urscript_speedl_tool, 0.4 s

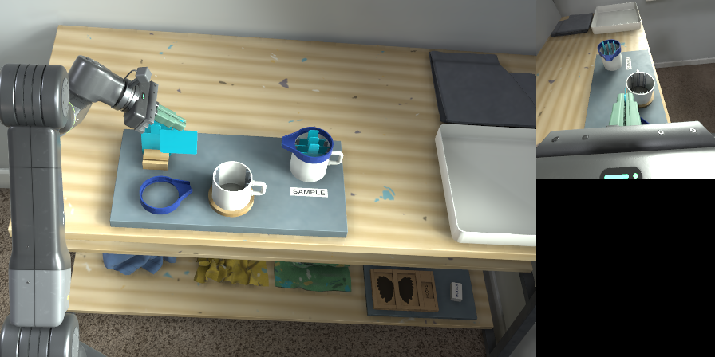R -86 1276 1129, 83 56 0, 0 1 -100, 1. Base. Camera 1512, 7 79 61, 100 -9 0

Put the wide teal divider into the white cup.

speedl(in_tool([0.065, 0.089, 0.112, 0.00, 0.00, 0.00]), a=5)
rq_move(255)
set_base([0.000, 0.000, 0.000])
